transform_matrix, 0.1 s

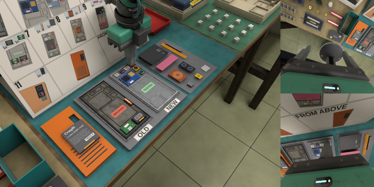R 566 -282 35, 0 1 -100, -23 -97 -1, 0. L 499 183 234, 0 0 -100, 0 -100 0, 110. Camera 306 128 467, 31 -56 -77, -87 -49 1
right matrix: 0.973 -0.232 -0.001 0.566 -0.232 -0.973 0.007 -0.282 -0.003 -0.006 -1.000 0.035; gripper: 0.000
left matrix: 1.000 0.000 -0.002 0.499 0.000 -1.000 0.001 0.183 -0.002 -0.001 -1.000 0.234; gripper: 0.110

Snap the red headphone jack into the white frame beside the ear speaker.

right matrix: 0.973 -0.232 -0.001 0.566 -0.232 -0.973 0.007 -0.281 -0.002 -0.006 -1.000 0.030
left matrix: 1.000 0.000 -0.001 0.499 0.000 -1.000 0.001 0.183 -0.001 -0.001 -1.000 0.234
